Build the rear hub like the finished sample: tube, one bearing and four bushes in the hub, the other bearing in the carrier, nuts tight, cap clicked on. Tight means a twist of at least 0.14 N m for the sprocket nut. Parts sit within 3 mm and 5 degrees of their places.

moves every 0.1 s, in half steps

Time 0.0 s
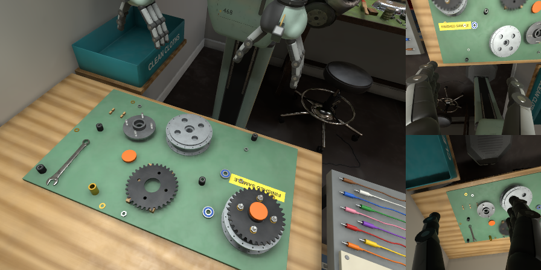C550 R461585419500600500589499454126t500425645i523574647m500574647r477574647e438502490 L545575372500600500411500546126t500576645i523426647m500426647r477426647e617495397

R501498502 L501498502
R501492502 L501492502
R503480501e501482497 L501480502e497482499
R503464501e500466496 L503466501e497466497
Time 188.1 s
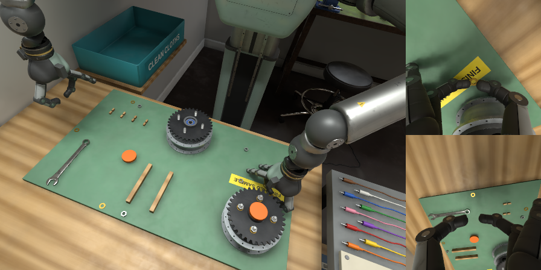C550 R408620378500600500542500591017t500482629i523603629m500517631r477603629e412524447 L565653324500600501539501408009t500514629i523402633m500488631r477402633e625540337

L504496500
L504486500i500507505r500506505
L503472501
L501456502
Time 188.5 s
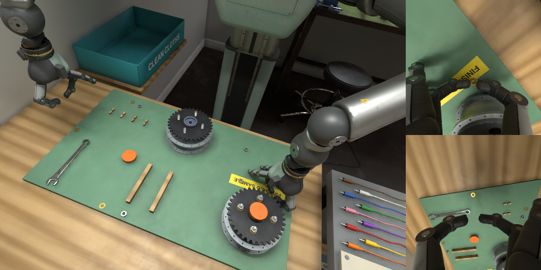C550 R408620378500600500542500591017t500482629i523603629m500517631r477603629e412524447 L565650324500600500539500408009t500514629i523409638m500488631r477407637e626538337

L499434503t500496498i500503502r500502501
L495418504500502500500i500504502e506454504
L481420520500512500500e492450502
L463434538500522500500
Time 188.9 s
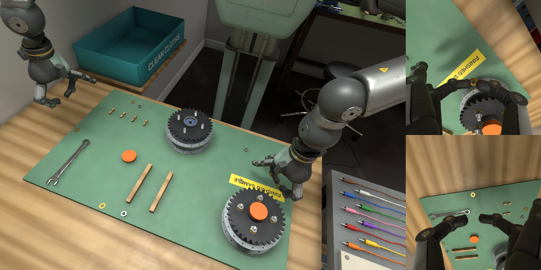C550 R409620378500600500542500591017t500482629i523603629m500517631r477603629e412524447 L563635326500600500535500406009t500514629i523413641m500488631r477413641e628529338

L442456555500534500500i500504502m500506497
L429476568500542500500
L421490576502546499500
L421494576502546499500e410492493
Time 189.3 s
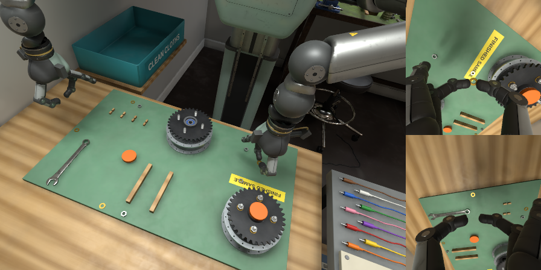C550 R408620378500600500542500591017t500482629i523603629m500517631r477603629e412524447 L548628339500600500507500400009t500514629i523416642m500488631r477414642e615526336

L425494574500546500500e406490499
L423494575501546502500
L422494573501544502500
L424494572501546502500
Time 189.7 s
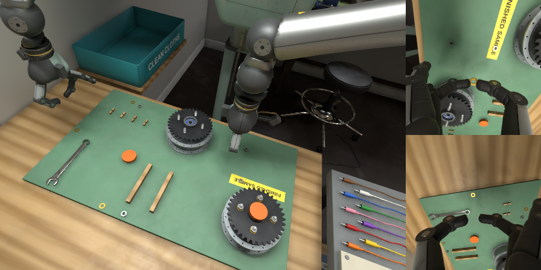C550 R408620378500600500542500591017t500482629i523603629m500517631r477603629e412524447 L531627355500600500473500404009t500514629i523417642m500488631r477414642e595524337

L422494573501546502500
L428496571500544500500
L438496561500536500500e416490529
L455496544501528502500e442492524
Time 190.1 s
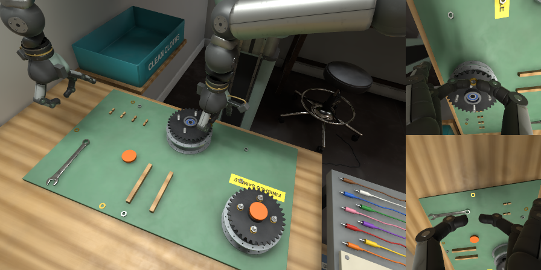C550 R408620378500600500542500591017t500482629i523603629m500517631r477603629e412524447 L515626370501600500444500417009t500514629i523417642m500488631r477414642e575523342

L476504525499516503500
L492512511
L501510502500502500500
hold
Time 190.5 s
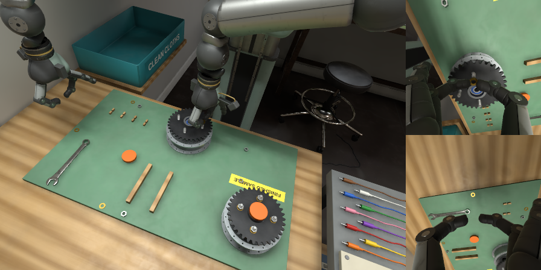C550 R408620378500600500542500591017t500482629i523603629m500517631r477603629e412524447 L512628373500600500438500422009t500514629i523417642m500488631r477414642e571524344

hold
hold
hold
hold
hold
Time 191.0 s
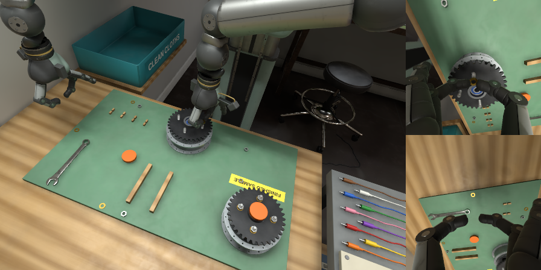C550 R408620378500600500542500591017t500482629i523603629m500517631r477603629e412524447 L512628373500600500437500422009t500514629i523417642m500488631r477414642e571524344

hold
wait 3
L503504501
L504508500
L504510500
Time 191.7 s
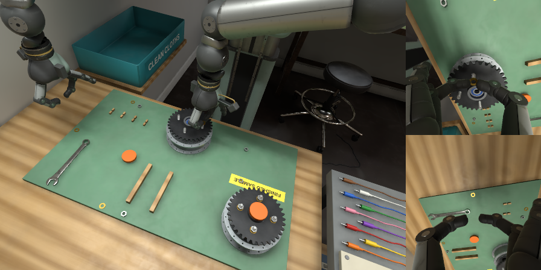C550 R408620378500600500542500591017t500482629i523603629m500517631r477603629e412524447 L512629373500600500437500422009t500514629i523417642m500488631r477414642e571525344

L503508501
L503508501
L503508501
L503510501
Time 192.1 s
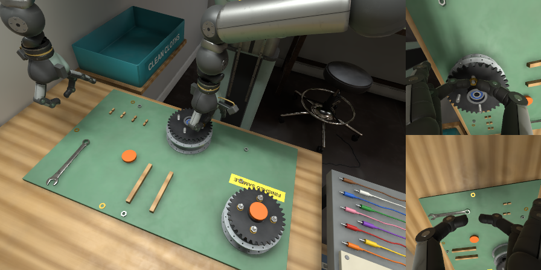C550 R408620378500600500542500591017t500482629i523603629m500517631r477603629e412524447 L512632373500600500438500422009t500514629i523417642m500488631r477414642e571526344

L501512502
L502514504
L504512503
L503508501
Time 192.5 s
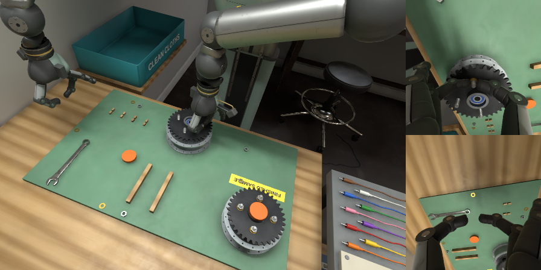C550 R408620378500600500542500591017t500482629i523603629m500517631r477603629e412524447 L512635373500600500438500422009t500514629i523417642m500488631r477414642e570528344

hold
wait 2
L503496501t500498499m500503499r500497498
Lt500501500m500501500r500499500
Lm500499500
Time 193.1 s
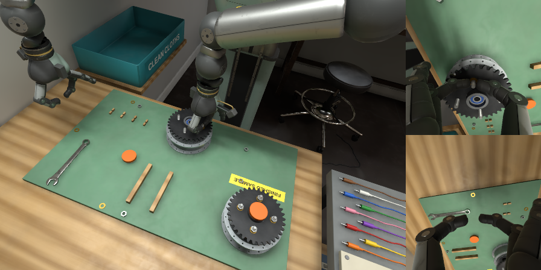C550 R408620378500600500542500591017t500482629i523603629m500517631r477603629e412524447 L512634373500600500438500422009t500514629i523417642m500488631r477414642e570528344

hold
Lt500502500i500497498m500497500r500497498
Lt500503500i500489493r500491493
Li500487492r500490493
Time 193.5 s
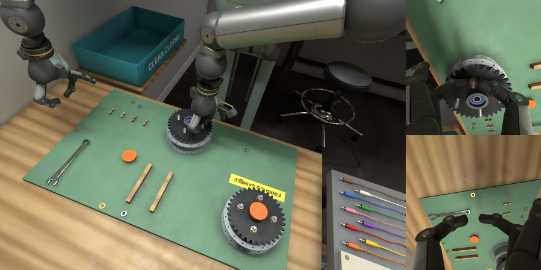C550 R408620378500600500542500591017t500482629i523603629m500517631r477603629e412524447 L512634373500600500438500422013t500516629i523413640m500486631r477411640e570528344

Li500489492r500490492
L503496501i500491493r500492493
R503498501500508500500 L503484501i500493495
R503500501498520501500 L508470498r500495495
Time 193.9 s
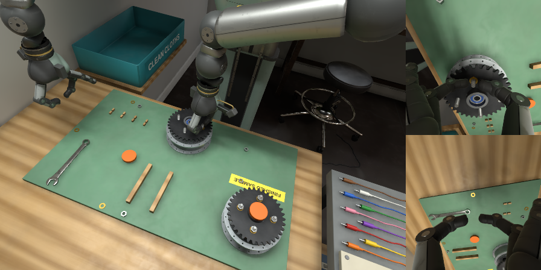C550 R408620378500600500545500590017t500482629i523603629m500517631r477603629e412524447 L512633373500600500438500422015t500517629i523400631m500485631r477403634e570528344

R504504503498538501500 L532466480i500498498r500494495
R504506503500552500500 L559470460t500501500m500499500
R504510500500560500500 L577478447r500496496
R506514499500560500500 L583484442r500498498
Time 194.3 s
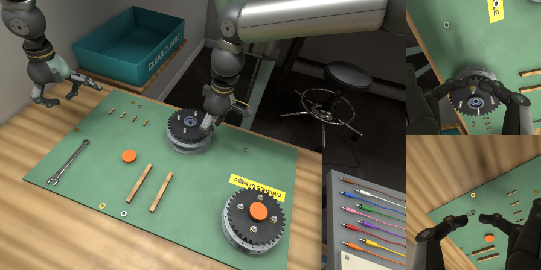C550 R408622378500600500573500568017t500482629i523603629m500517631r477603629e411526447 L522627365500600500437500422016t500518629i523398629m500484631r477399630e583523340

R504520503500556500500 L583486442
R501524502500550500500e502508490 L583484442e589480490
R502530504500542500500 L585484441e596478496
R504536503500534500500 L582484440
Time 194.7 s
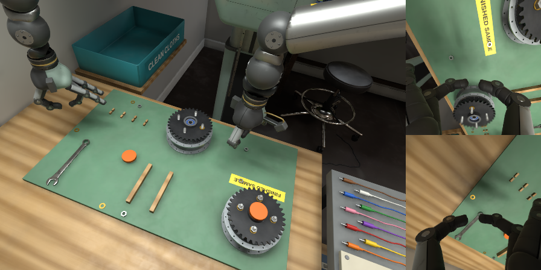C550 R409628378500600500593500536017t500482629i523603629m500517631r477603629e411529446 L540624352500600500437499422017t500518629i523398629m500484631r477398630e604519337

R503546501500526500500 L583486442
R503556501500520500500 L584484439
R503562501 L581486443
R503562501498502501500 L576486445
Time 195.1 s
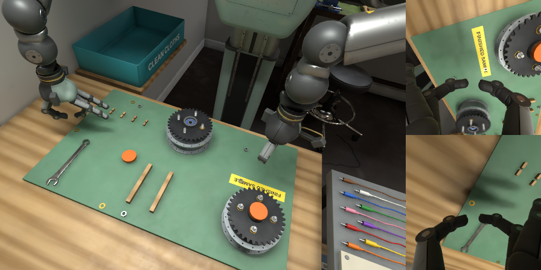C550 R409640378500600501598500522017t500482629i523603629m500517631r477603629e411534443 L557621339500600500437500422017t500518629i523398629m500484631r477398630e624517339

R503552501 L559490460e551492513
R503536501 L537492475
R501518502 L517496489
L506498499
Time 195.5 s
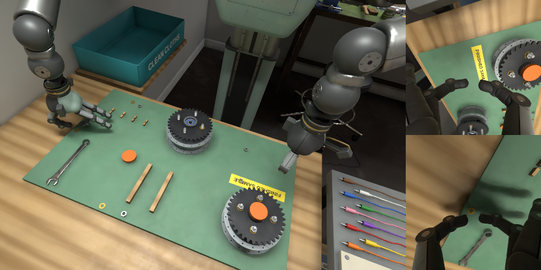C550 R409649378500600500598500522017t500482629i523603629m500517631r477603629e412538441 L566620333500600500437500422017t500518629i523398629m500484631r477398630e632516342

hold
hold
hold
R501508502
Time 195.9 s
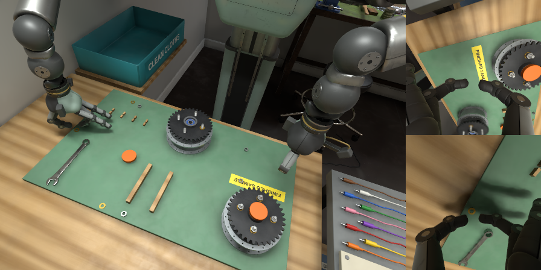C550 R409649378500600500598500522017t500482629i523603629m500517631r477603629e412538441 L566620333500600500437500422017t500518629i523398629m500484631r477398630e632516342

R498520501
R498524501
R501518502
R501510502
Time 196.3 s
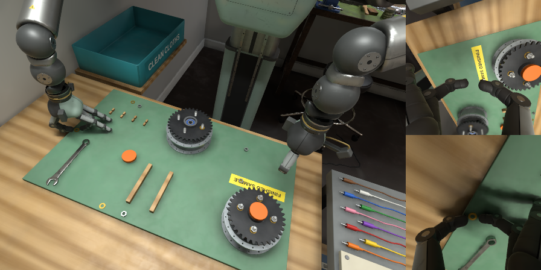C550 R408653378500600500597500522017t500482628i523603629m500517630r477603629e412540439 L566620333500600500437500422017t500518629i523398629m500484631r477398630e632516342

hold
hold
R501500502t500501501m500499501
Rt500505501m500496501
hold
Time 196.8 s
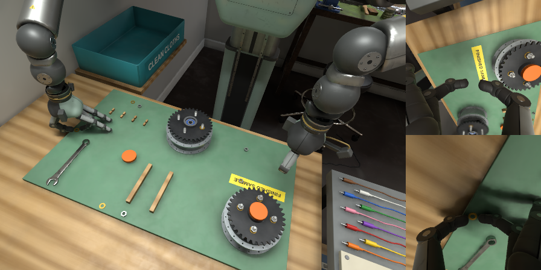C550 R408653378500600500597500522014t500484629i523603629m500515631r477603629e412540439 L566620333500600500437500422017t500518629i523398629m500484631r477398630e632516342

Rm500495500
Rt500504500m500495500
Rm500495500
Rt500499499m500498499
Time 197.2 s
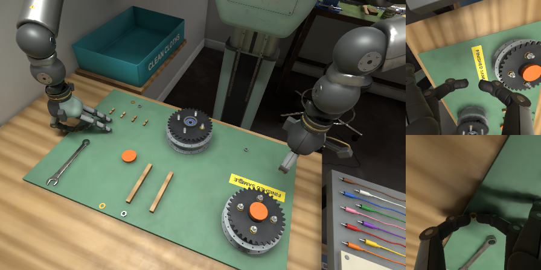C550 R408653378500600500598500522009t500486630i523603629m500512631r477603629e412540439 L566620333500600500437500422017t500518629i523398629m500484631r477398630e632516342

Rt500501498i500497503m500495497r500496503
Ri500494505r500494505
Rt500503499i500494505m500495498r500494505
Rt500503499i500494505r500494505
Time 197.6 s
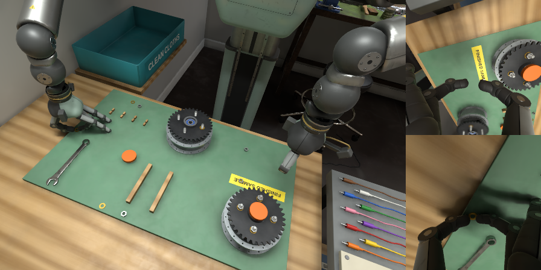C550 R408653378500600500597500522009t500485629i523599632m500512630r477599632e412540439 L566620333500600500437500422017t500518629i523398629m500484631r477398630e632516342

Ri500494505r500494505
hold
Ri500493505r500494505
R499494503
R501486502
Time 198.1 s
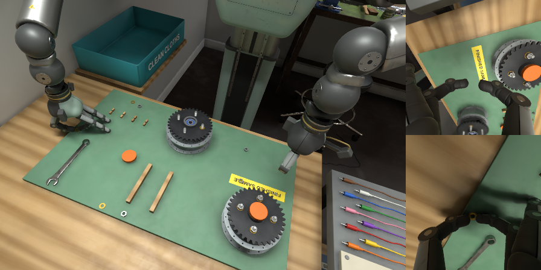C550 R408653378501600500597499522009t500485629i523596635m500512631r477596635e412540439 L566620333500600500437500422017t500518629i523398629m500484631r477398630e632516342

R505476502499498503500t500504498i500493505m500495497r500494505e500484500 Le497502499
R517468503499494503500i500493504
R546466504501482502500i500494504r500498501
R578470504500470500500
